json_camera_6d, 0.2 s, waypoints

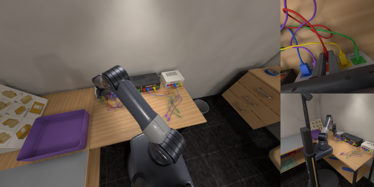R -302 43 855, 0 61 80, -97 21 -16, 9. Base. Head -12 53. Camera 770, 0 -61 -80
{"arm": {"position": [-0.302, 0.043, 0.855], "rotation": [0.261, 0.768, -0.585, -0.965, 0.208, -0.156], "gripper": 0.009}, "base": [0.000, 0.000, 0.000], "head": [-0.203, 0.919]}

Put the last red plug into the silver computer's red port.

{"arm": {"position": [-0.302, 0.044, 0.859], "rotation": [0.263, 0.769, -0.583, -0.965, 0.210, -0.158], "gripper": 0.000}, "base": [0.000, 0.000, 0.000], "head": [-0.203, 0.919]}
